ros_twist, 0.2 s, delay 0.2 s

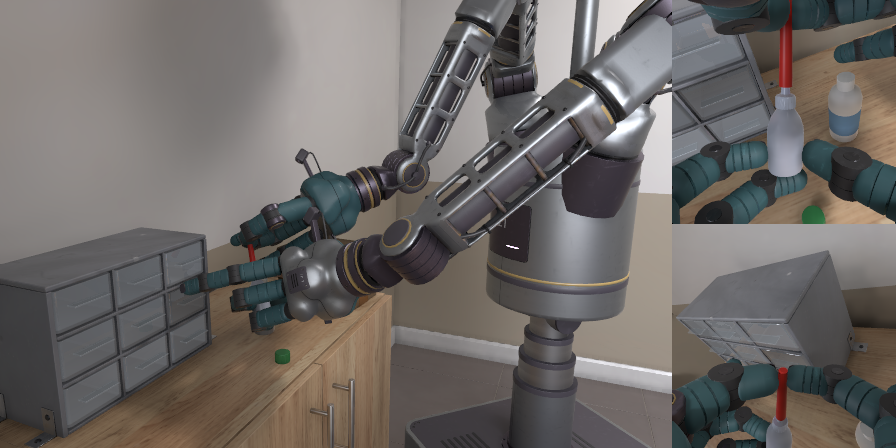R 862 114 206, 93 -7 -35, -23 -87 -44, 4, tips 0 -19 208, 37 130 230, 0 13 210, -37 130 230. L 849 173 103, 49 -76 -44, -87 -44 -21, 30, tips 0 32 208, 37 -130 229, 0 -27 210, -37 13 219. Camera 1031 1057 442, -35 -91 -21, -94 35 0

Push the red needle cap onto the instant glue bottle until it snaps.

right_twist: {linear: {x: 0.000, y: 0.001, z: -0.007}, angular: {x: 0.00, y: 0.00, z: 0.00}}
right_gripper: {position: 0.000}
right_thumb: {thumb_x: 0.000, thumb_y: 0.000, thumb_z: 0.000}
right_index: {index_x: 0.000, index_y: 0.000, index_z: 0.000}
right_middle: {middle_x: 0.000, middle_y: 0.000, middle_z: 0.000}
right_ring: {ring_x: 0.000, ring_y: 0.000, ring_z: 0.000}
left_twist: {linear: {x: 0.000, y: 0.000, z: 0.000}, angular: {x: 0.00, y: 0.00, z: 0.00}}
left_gripper: {position: 0.014}
left_thumb: {thumb_x: 0.000, thumb_y: 0.000, thumb_z: 0.000}
left_index: {index_x: 0.000, index_y: 0.000, index_z: 0.000}
left_middle: {middle_x: 0.000, middle_y: 0.000, middle_z: 0.000}
left_ring: {ring_x: 0.000, ring_y: 0.000, ring_z: 0.000}
